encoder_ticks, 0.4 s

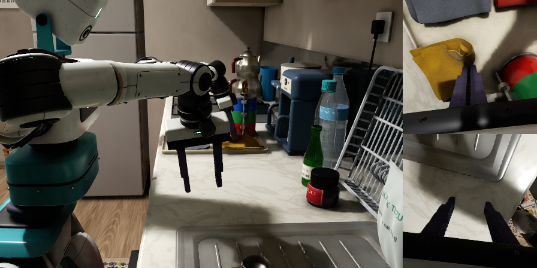R joints 129 58 -120 113 -64 70 133, 434 -208 98, 10 27 -96, -99 -7 -13, 60. L joints 93 53 -89 90 77 -82 38, 583 331 41, 31 8 -95, -1 100 8, 3. Torso joints 332. Base. Camera 389 -973 446, 5 96 -29, 100 -5 0
3512,2704,679,3335,1314,2841,3564,60,3104,2649,1039,3073,2924,1114,2475,3,332,0,0,2048

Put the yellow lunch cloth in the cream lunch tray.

3513,2704,679,3335,1314,2841,3565,60,3098,2664,1038,3079,2914,1123,2469,5,332,0,0,2048
